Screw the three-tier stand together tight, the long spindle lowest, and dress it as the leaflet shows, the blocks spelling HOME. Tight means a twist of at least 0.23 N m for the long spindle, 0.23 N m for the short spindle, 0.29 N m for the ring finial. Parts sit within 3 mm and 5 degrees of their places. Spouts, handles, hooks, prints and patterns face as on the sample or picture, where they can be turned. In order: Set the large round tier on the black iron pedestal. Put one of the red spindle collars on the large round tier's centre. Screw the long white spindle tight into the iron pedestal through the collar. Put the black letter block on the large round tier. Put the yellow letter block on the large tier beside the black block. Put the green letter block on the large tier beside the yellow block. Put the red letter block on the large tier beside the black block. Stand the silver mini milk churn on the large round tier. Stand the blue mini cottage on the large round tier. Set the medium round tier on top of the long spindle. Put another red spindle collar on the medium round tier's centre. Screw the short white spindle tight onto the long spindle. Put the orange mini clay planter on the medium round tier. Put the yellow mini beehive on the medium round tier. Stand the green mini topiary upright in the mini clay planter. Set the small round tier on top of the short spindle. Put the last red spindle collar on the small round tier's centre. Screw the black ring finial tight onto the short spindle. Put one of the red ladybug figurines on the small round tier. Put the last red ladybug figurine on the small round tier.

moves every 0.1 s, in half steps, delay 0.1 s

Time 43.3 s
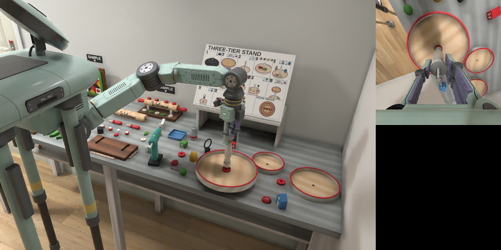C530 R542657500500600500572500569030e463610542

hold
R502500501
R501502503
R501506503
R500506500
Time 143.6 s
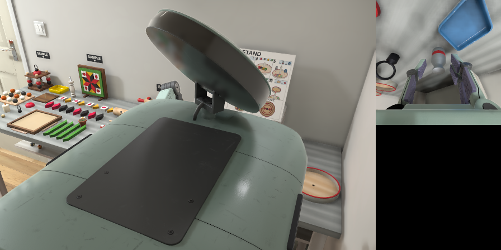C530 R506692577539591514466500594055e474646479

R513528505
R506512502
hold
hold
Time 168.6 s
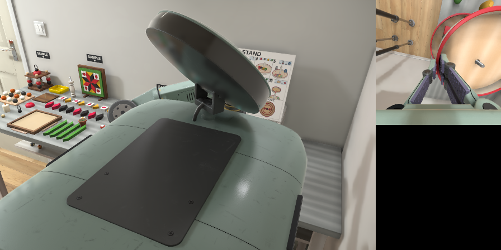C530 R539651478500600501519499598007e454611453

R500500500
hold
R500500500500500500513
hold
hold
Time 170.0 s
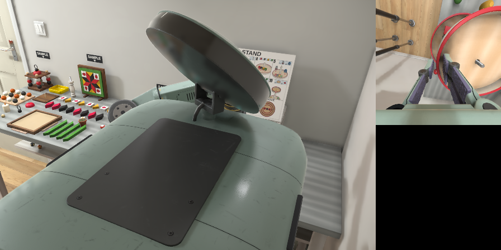C530 R539651478500600501519499598020e454611453

hold
hold
R500484500
R503468499
R511454500
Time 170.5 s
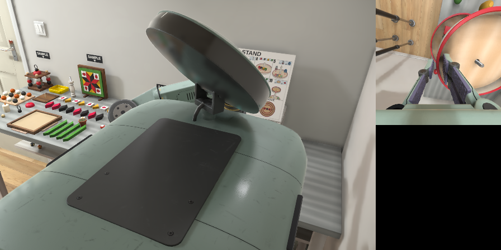C530 R539650478500600501519499598020e455611452

R522452504
R546462509
R574474514500500500532
R597488515e580464548
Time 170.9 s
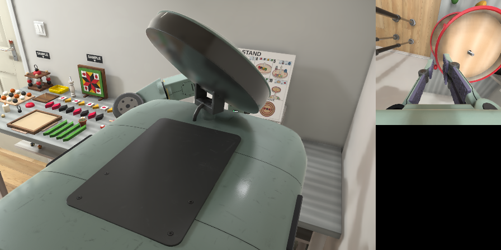C530 R543640479500600501519499598020e460605454

R608496514500498500500e591470553
R609510513498498499500
R603524512e590502557
R594544513e580530564
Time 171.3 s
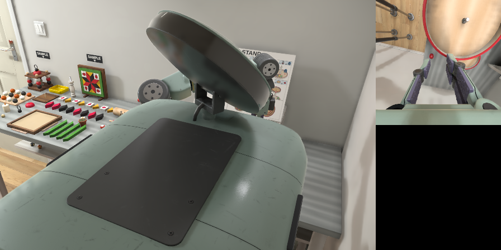C530 R564639481500600500518501598041e478598464

R583564518e571538556
R571584521500500500500
R561592524
R553600525501498498500
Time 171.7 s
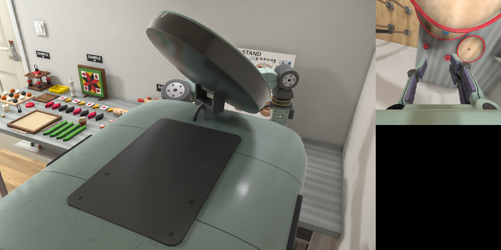C530 R582651485499600499518501598052e494604475

R546602525
R544606526
R541602527503500499500e535554531
R536592523e531548525
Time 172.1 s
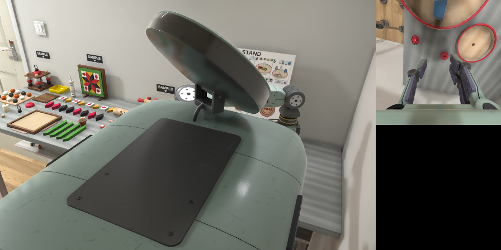C530 R592671489499600499517502598052e503611481

R528576517503500499500e525538518
R519554512
R510534506
R503518503
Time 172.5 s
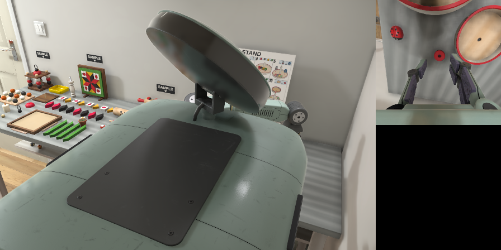C530 R598687493499600500517500598052e509619485

hold
hold
hold
hold
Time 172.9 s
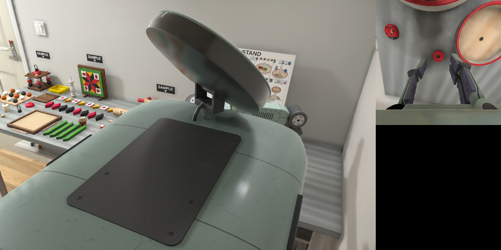C530 R599689494500600500517500598052e509620486

R500512500501500498500
R500526500
R499544502
R500554500
R500548500
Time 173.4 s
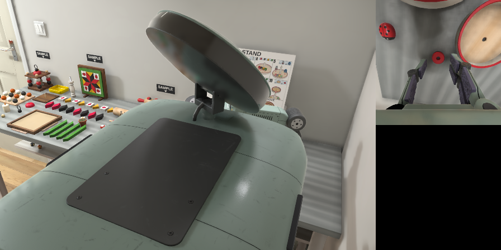C530 R599694494500600500517500599052e509623486

R500532500
R500514500
hold
hold
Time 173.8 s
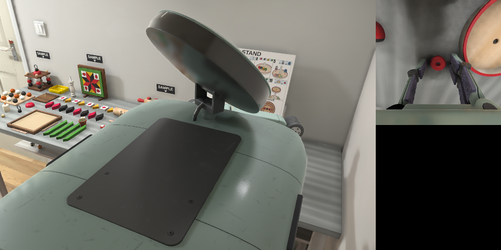C530 R599701494500600500517500599052e509626487

R500500500500498500478
hold
hold
hold
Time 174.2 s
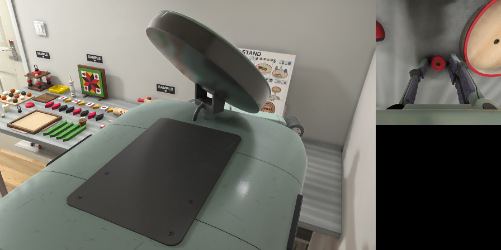C530 R599702494500600500516500599043e509626487

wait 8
R500502500
hold
hold
R500488500
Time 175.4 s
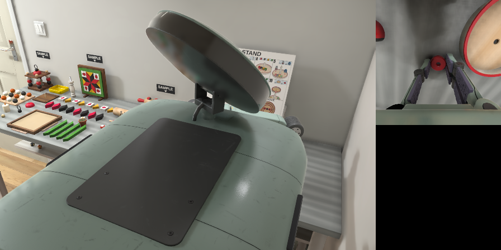C530 R599701494500600500516500599034e509626487

R500470500
R496440500
R491418501
R480402501
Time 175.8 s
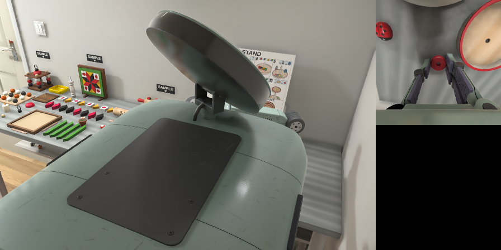C530 R598693494501600501516499599034e509623486

R471400504e471462482
R464398503
R462398504
R460398504
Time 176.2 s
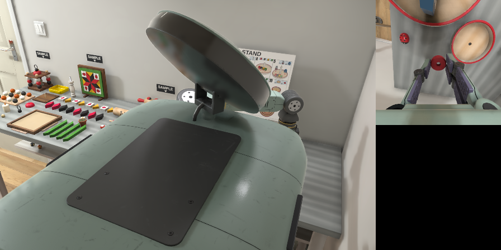C530 R592673494501600501516499599034e503614483

R455400504
R451404504
R444410506
R437422508501500503500
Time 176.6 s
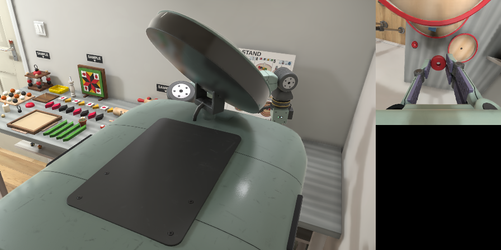C530 R583652495501600501516499599034e496605477

R431440507e456486474
R419462509502500505500
R411484513
R401496513
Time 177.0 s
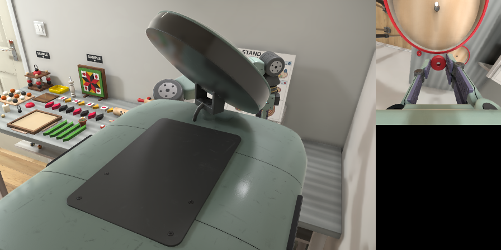C530 R568641497499600502517498599034e486602471

R398500514
R409504512498500499500e434526472
R427506510496500499500
R450510506
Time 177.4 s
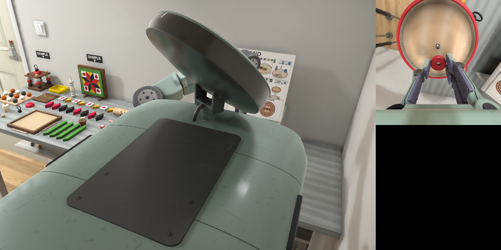C530 R550641499499600502517498599034e471605464

R471510504498500499500
R489506502
hold
hold
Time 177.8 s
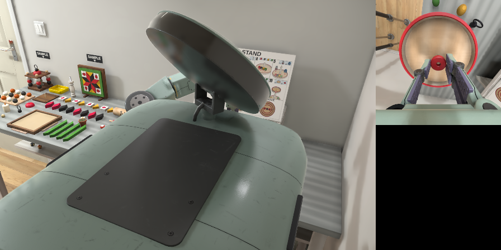C530 R543643500500600500517500599034e465608462

R500500500
hold
hold
R500506500
R498510499499500502500
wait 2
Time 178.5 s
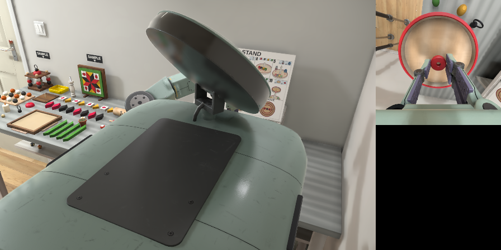C530 R543644500500600500517500599034e465608462

R500500500
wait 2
R500504500
R500508500
R500510500
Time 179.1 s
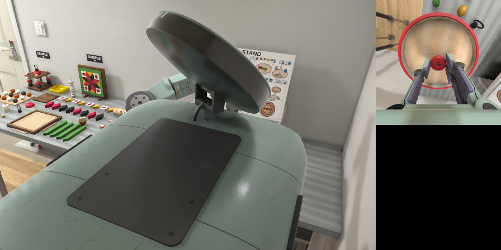C530 R543644500499600500517500599034e465608462

R500510500
R500510500
R500512500
R500510500
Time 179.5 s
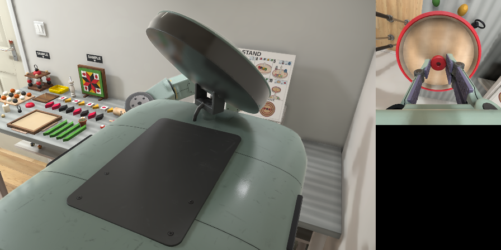C530 R543646500499600500517500599034e465609462

R500510500
R500510500
R499510502
R500510500
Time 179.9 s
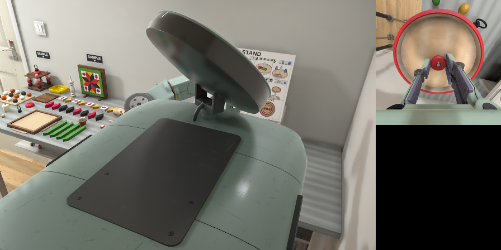C530 R543649500500600500517500599034e464610462

R500510500
R500510500
R500510500
R500500500
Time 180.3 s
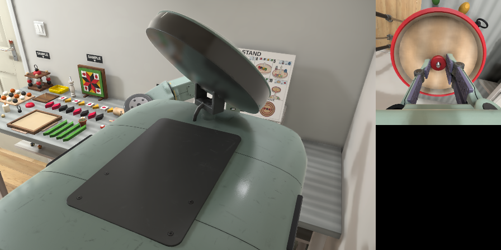C530 R543650500500600500517500599034e464611462

hold
hold
hold
hold
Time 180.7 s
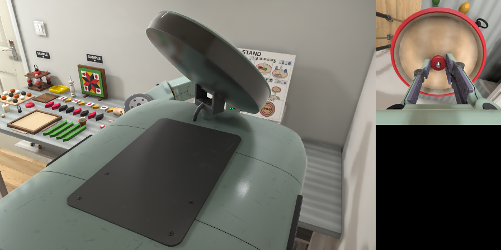C530 R543650500499600500517500599034e464611462

R500500500500500500510
R500500500500500500508
hold
hold
hold
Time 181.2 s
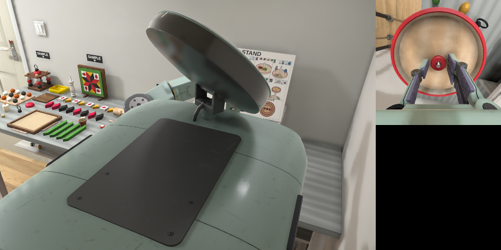C530 R543650500499600500517500599042e464611462

hold
hold
hold
R500498500
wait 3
R500484500
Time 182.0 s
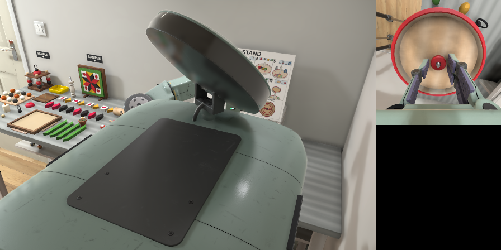C530 R543650500499600500517500599042e464611462

R499468502500498500500
R497452507503492499500
R489448517503482497500
R475458535503476497500
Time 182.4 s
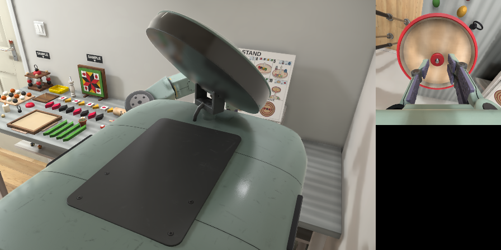C530 R542643502500600501513499599042e465608461

R464474554504472495508
R451494575504470495500
R440506588504468495500e492516503
R435516595504466495500
